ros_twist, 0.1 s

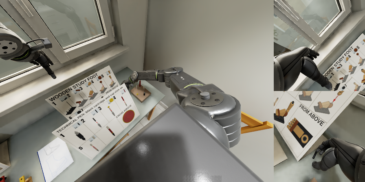R 564 -240 34, -13 23 -97, 87 49 0, 30, tips 13 18 104, 20 61 105, 5 61 105, -8 34 56, -18 33 50. L 564 75 442, 0 0 -100, -100 0 0, 81, tips 13 10 103, 18 -89 104, 3 -90 105, -11 -90 102, -24 -88 86. Base. Head -36 55. Camera 113 -43 710, 46 -34 -82, -59 -81 0

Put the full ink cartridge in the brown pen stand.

right_twist: {linear: {x: 0.000, y: 0.008, z: -0.014}, angular: {x: 0.00, y: 0.00, z: 0.00}}
right_gripper: {position: 0.030}
right_thumb: {thumb_x: 0.000, thumb_y: 0.000, thumb_z: 0.000}
right_index: {index_x: 0.000, index_y: 0.000, index_z: 0.000}
right_middle: {middle_x: 0.000, middle_y: 0.000, middle_z: 0.000}
right_ring: {ring_x: 0.000, ring_y: 0.000, ring_z: 0.000}
right_little: {little_x: 0.000, little_y: 0.000, little_z: 0.000}
left_twist: {linear: {x: 0.000, y: 0.000, z: 0.000}, angular: {x: 0.00, y: 0.00, z: 0.00}}
left_gripper: {position: 0.081}
left_thumb: {thumb_x: 0.000, thumb_y: 0.000, thumb_z: 0.000}
left_index: {index_x: 0.000, index_y: 0.000, index_z: 0.000}
left_middle: {middle_x: 0.000, middle_y: 0.000, middle_z: 0.000}
left_ring: {ring_x: 0.000, ring_y: 0.000, ring_z: 0.000}
left_little: {little_x: 0.000, little_y: 0.000, little_z: 0.000}
cmd_vel: {linear: {x: 0.000, y: 0.000}, angular: {z: 0.00}}
head: {pan: 0.00, tilt: 0.00}
